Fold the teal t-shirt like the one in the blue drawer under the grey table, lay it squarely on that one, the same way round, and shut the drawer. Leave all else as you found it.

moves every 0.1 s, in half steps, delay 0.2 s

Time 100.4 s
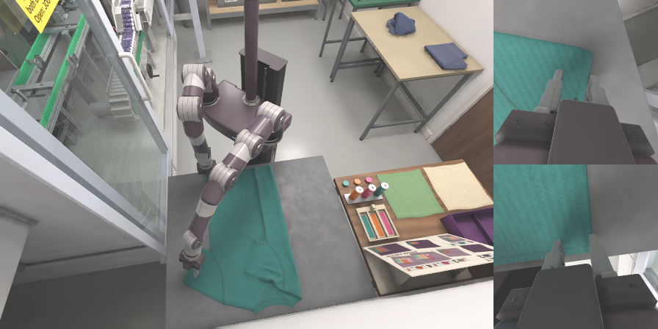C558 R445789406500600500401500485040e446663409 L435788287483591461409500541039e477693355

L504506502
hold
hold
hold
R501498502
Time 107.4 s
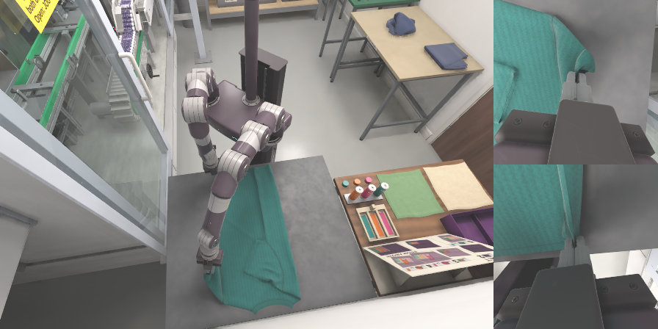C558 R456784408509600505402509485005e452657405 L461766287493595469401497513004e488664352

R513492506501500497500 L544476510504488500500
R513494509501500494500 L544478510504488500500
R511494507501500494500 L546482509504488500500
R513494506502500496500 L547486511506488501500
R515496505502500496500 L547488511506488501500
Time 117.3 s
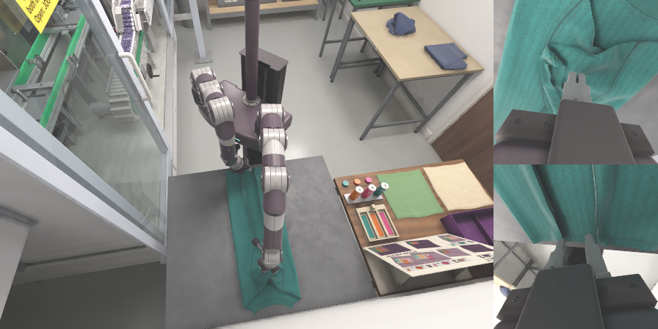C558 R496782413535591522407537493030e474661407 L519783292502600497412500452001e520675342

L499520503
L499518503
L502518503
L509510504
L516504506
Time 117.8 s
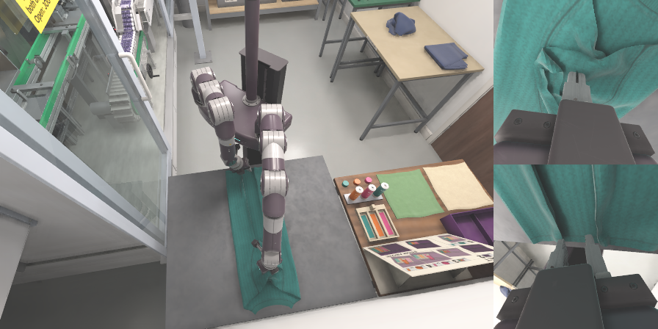C558 R496782413535591522407537493030e474661407 L520790292502600497412500452001e520680341

L520498509
L520496509
L521498508
L521498508
L521498508
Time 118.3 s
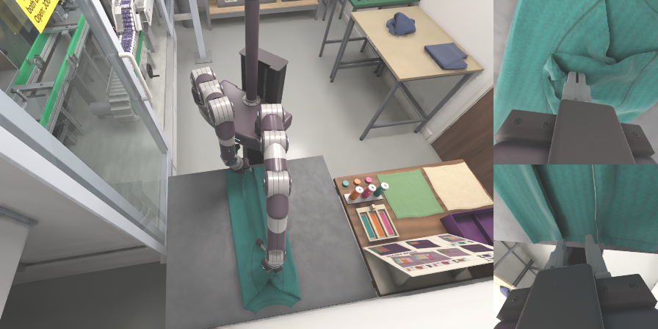C558 R496782413535591522407537493030e474661407 L525790293501600497412500452001e523680341

L521496508
L521496508
L521498508
L521498508
L521498508
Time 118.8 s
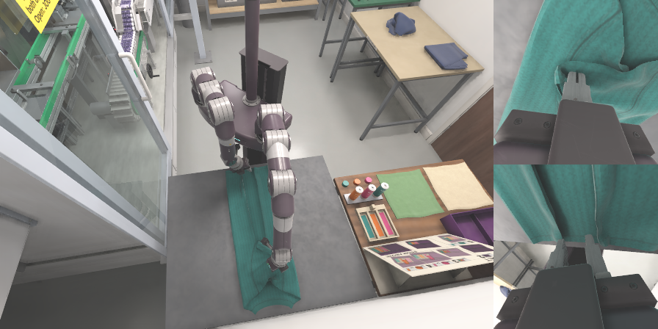C558 R496782413535591522407537493030e474661407 L530790295501600497412500452001e527679342

L521496508
L521496508
L523496509
L521498510
L521498508
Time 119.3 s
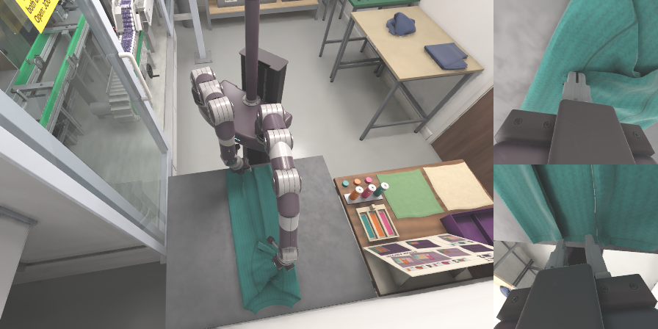C558 R496782413535591522407537493030e474661407 L536790296501600497412500452001e531678342

L521496508
L521496508
L520496509
L520496509
L520494509
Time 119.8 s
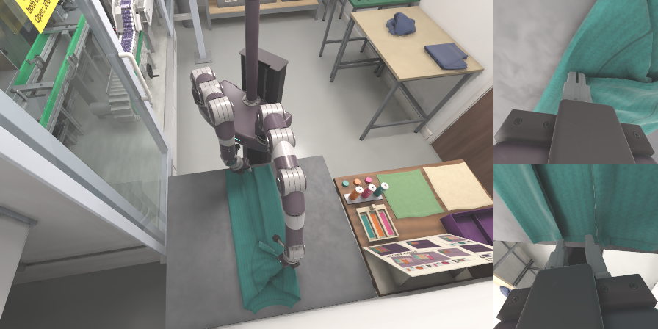C558 R496782413535591522407537493030e474661407 L542790298501600497412500452001e535677343

L515488509
L508480509
L504476507
L504476507
L504476507
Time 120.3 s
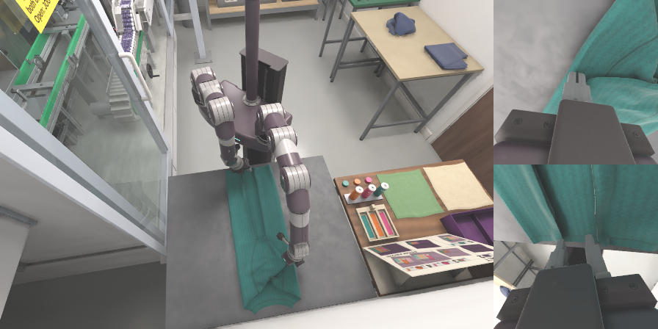C558 R496782413535591522407537493030e474661407 L546786299501600497412500452001e537674344

L504478507
L503486505
hold
hold
L499496503
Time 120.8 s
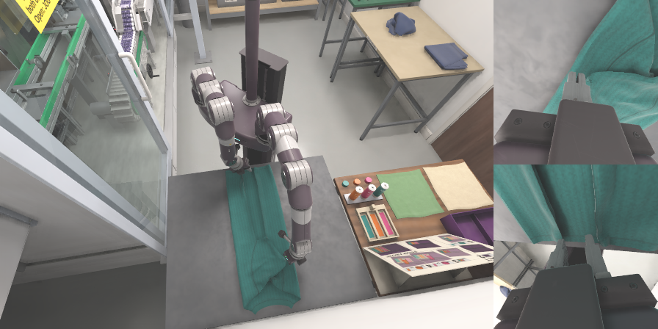C558 R496782413535591522407537493030e474661407 L547783300501600497412500452001e537670344

hold
R505500492497500499476
R510502475495500503500 L499498503
R514502463493500504500
R517502456493500504500
R517502456495500503500
R515502457495500503500
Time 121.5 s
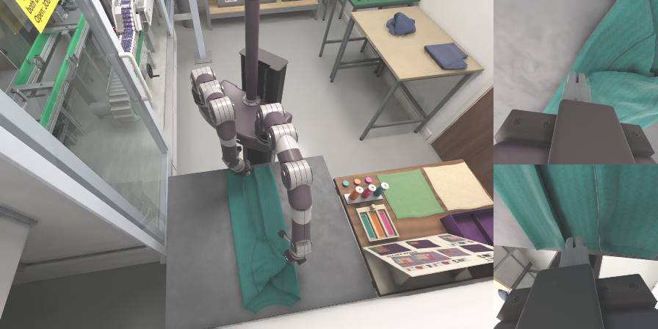C558 R498783406533592519407535491002e476662407 L547783300501600497412500452001e537670344

R515506460493498504500
R513512468
R509524480497500502500
R504536491
R500532500
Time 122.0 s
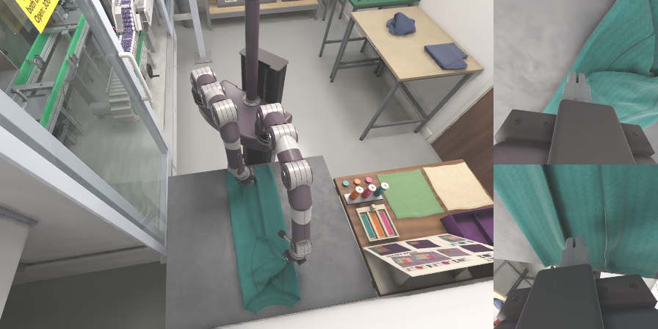C558 R502785395530594516406532489002e478666407 L547783300501600497412500452001e537670344

R499516503
hold
hold
hold
hold
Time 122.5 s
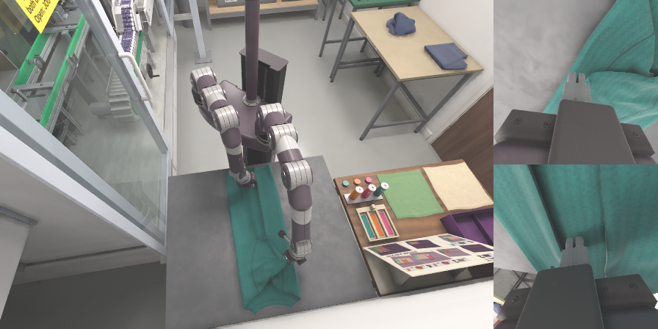C558 R502791394529594516406531489002e478671406 L547783300501600497412500452001e537670344

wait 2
R499500503
R500502504
R500502504
hold
R499500503
R499502503
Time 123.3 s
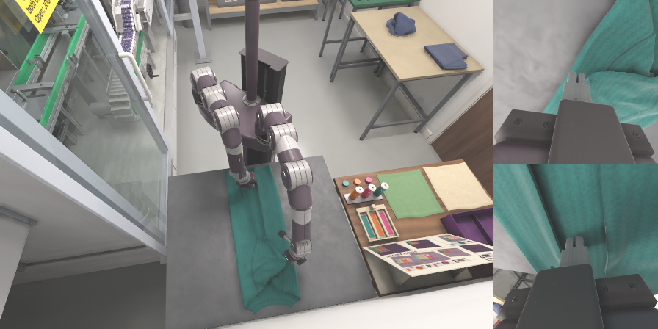C558 R503792394529594515406531489002e478671406 L547783300501600497412500452001e537670344

hold
R500500504
hold
hold
hold
R500500507
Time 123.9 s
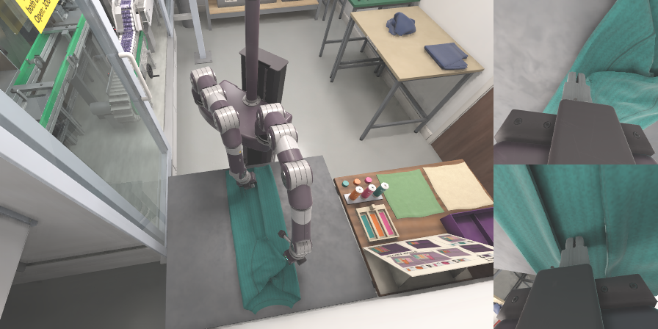C558 R503792395529594515406531489002e478672406 L547783300501600497412500452001e537670344

R499500513
R497500518
R497500521
R495500522
R495500522
R497500521
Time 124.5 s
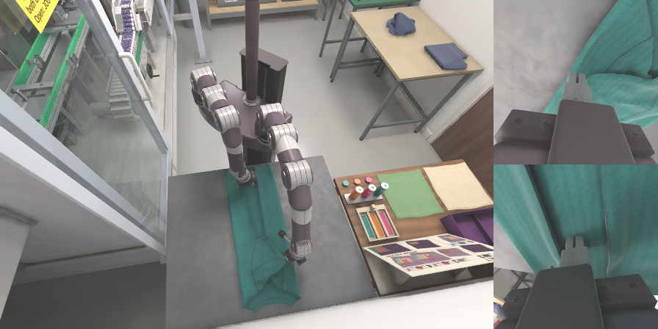C558 R502792398529594515406531489002e479671406 L547783300501600497412500452001e537670344

R497500521
R495500522
R497500521
R497500521
R497500521
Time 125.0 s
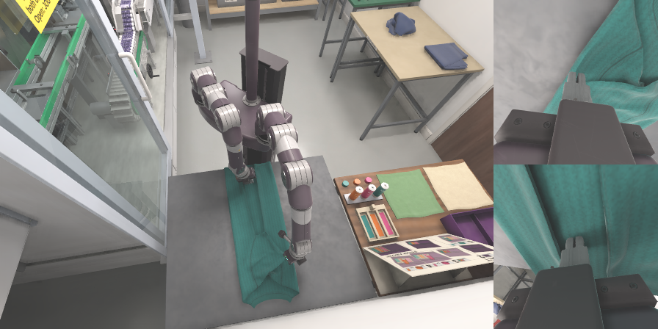C558 R501792402529594515406531489002e480670407 L547783300501600497412500452001e537670344

R497500521
R496500524
R497500518
hold
hold
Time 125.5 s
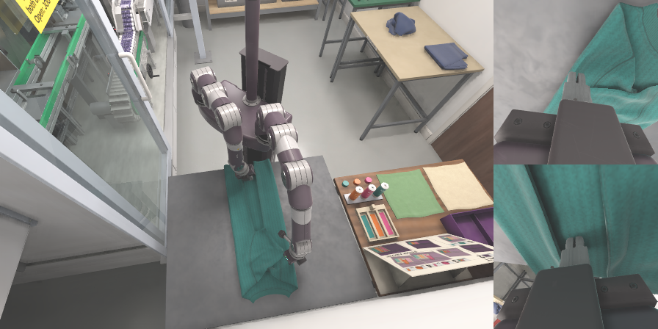C558 R501792407529594515406531489002e480669407 L547783300501600497412500452001e537670344

R499500506
hold
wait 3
R500484504500500500540 L499484503503486501540
R500470504500500500540 L499472503504470502540
R499464503500500500540 L499468503504464502530
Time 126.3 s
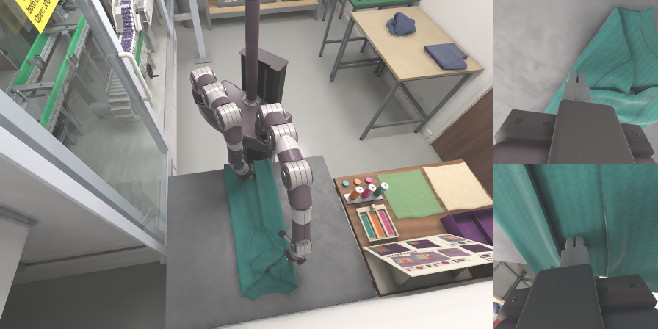C558 R501792407529594515406531489002e480668408 L547783300501600497413500451004e537669344

R497464502500500500512 L498470504504464502500
R492470498 L496474505501464502500
R483478496499500498500 L497478507500464500500
R481480496498500497500 L495482508500464500500
R479480497498500497500 L495482508500464500500
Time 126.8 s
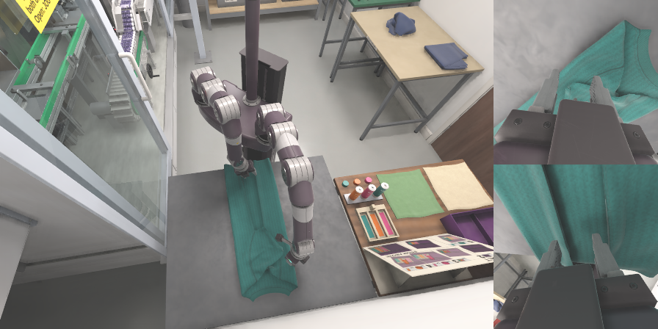C558 R500783407529594515406531489050e478660409 L546775300500600500434500425049e537664346

R479480497 L495480508500464500500
R481480496499500498500 L495482508501466502500
R481480496498500497500 L497480507500466500500
R481482496498500497500 L497480507500464500500
R481480496 L495482508498464501500
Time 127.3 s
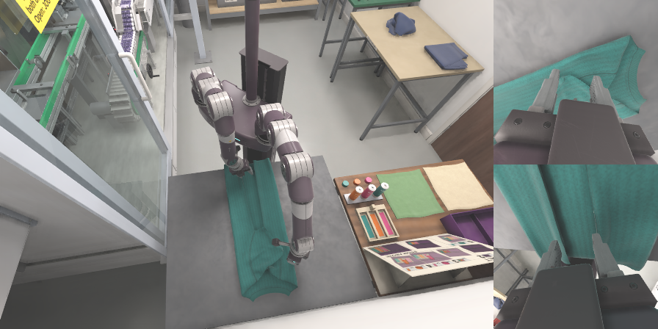C558 R494778405532594514407534489050e472655408 L545771301500600500463500407049e536660347

R481480496499500498500 L495482508498464501500
R481480496496500498500 L495482508500464500500
R481482496496500498500 L495482508500466500500
R481482496498502497500 L495482508500466500500
R482482495 L497482507500468500500
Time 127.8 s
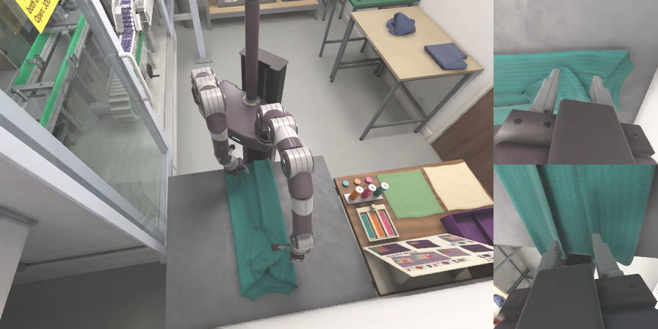C558 R489773403534593511407536488050e466650409 L544766303500600500496500400049e536656348

R489488498 L499488506500480500500
hold
hold
hold
L499496503500500500500
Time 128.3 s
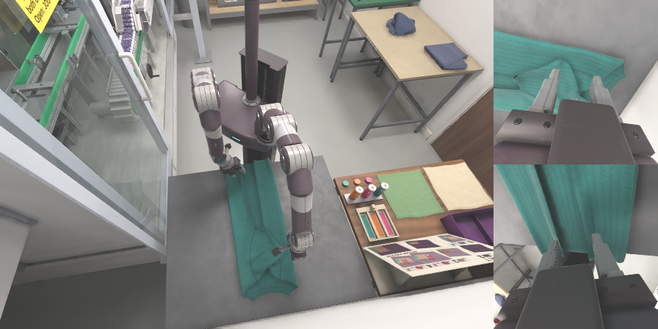C558 R486770401536593511408537489050e463648409 L544764303500600500515500401049e535654349

R497498499497498499500
R493498493494498499500
R485500481489498502500 L499498503
R477500467483496504500
R466500458480494506500
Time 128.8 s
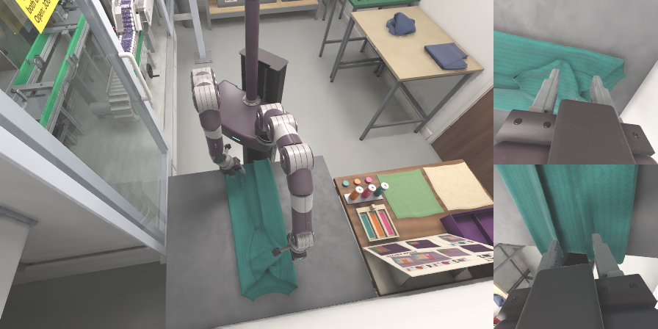C558 R485770400536593509408537487050e462648409 L544764303500600500515500401049e535654349

R455500448477492508500
R442498442474490512500
R429496441472490515500
R418494441472488520500
R405492444474486526500
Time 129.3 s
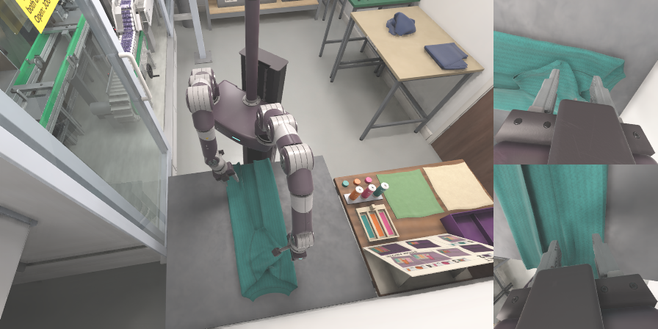C558 R471770384528596489407524472050e454648408 L544764303500600500515500401049e535654349

R393492452479486530500
R385490464485486533500
R378488476491484534500
R377486488498484534500
R382486504505484530500
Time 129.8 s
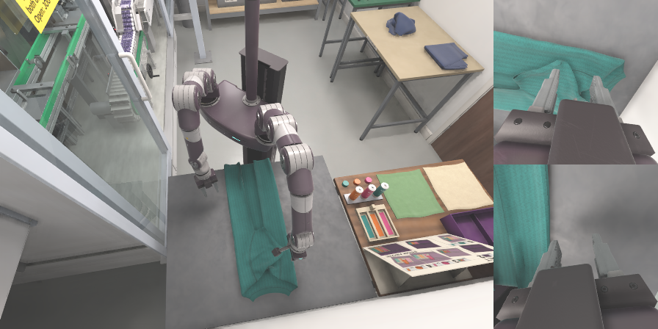C558 R445768373508597476409497458050e442647409 L544764303500600500515500401049e535654349

R389486516510484527500
R397488528517482523500e455496507
R409488536520482516500
R422488542521480508500
R436490541520482502500
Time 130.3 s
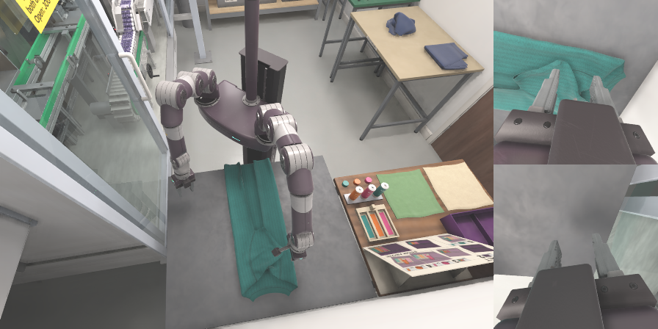C558 R416765376488598483420481443050e429645412 L543764303500600500515500401049e535654349

R449490539518482498500
R461490536513482494500
R472492530511484491500
R478492526508486490500
R485492521506488491500
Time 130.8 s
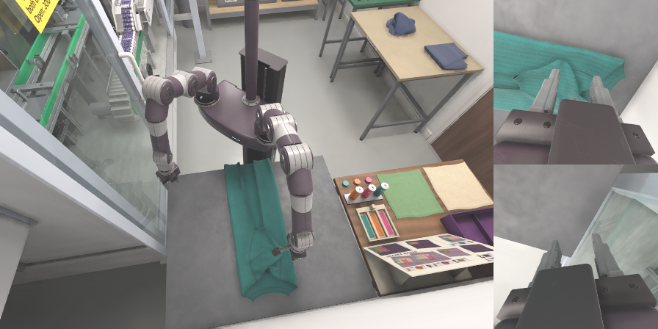C558 R402763386492600497431492428050e419644416 L544764303500600500515500401049e535654349

R489492516503490493500
R493494511500492493500
R496496509501494494500
hold
hold
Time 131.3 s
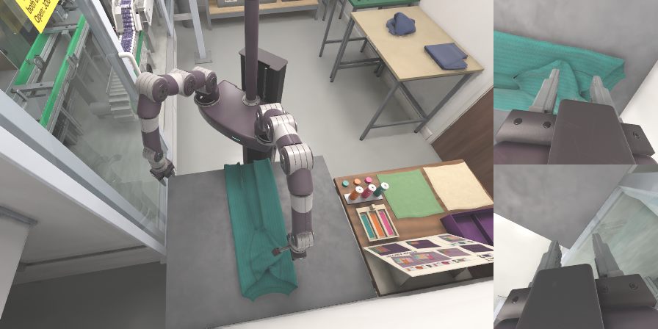C558 R398762390500600500438500421050e415643419 L544764303500600500515500401049e535654349

R499498503
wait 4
L497498502
B500500501
L494498502500502500500 B501500503
L492496503 B502501504
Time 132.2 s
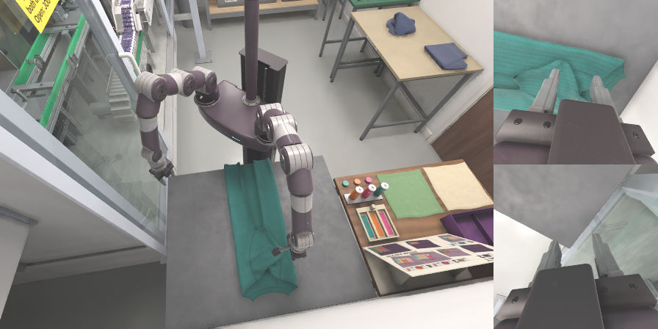C558 R398762390500600500439500421050e415643418 L543764303500600500515500401049e535654349

L488496503500502500500 B502501505
L487498501500502500500 B502501506
L485498502500504500500 B502501507
L482498502 B502501509
L479498501498504501500 B503501510
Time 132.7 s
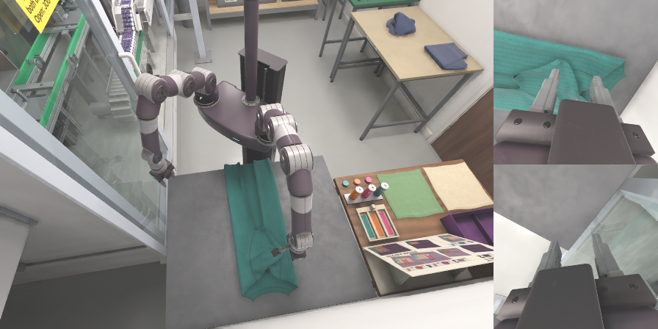C558 R399762387500600500440500420050e416643416 L543764303500600500515500401049e535654348

L478496502498504501500 B503501511
L475496502500504500500 B504501512
L472498501500506500500 B504501513
L471498502500506500500 B504501514
L469496503500506500500 B504502515
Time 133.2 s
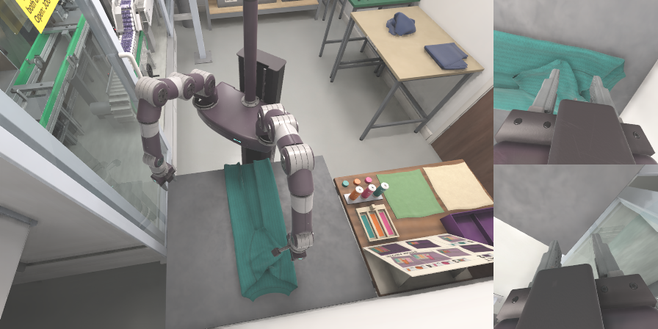C558 R402762382500600500444500417050e417643411 L543764303500600500515500401049e536653348

L469496503500506500500 B505502515
L465498501500506500500 B505502516
L462498500500508500500 B505502518
L461498501500508500500 B506502519
L462498503498508501500 B506502520
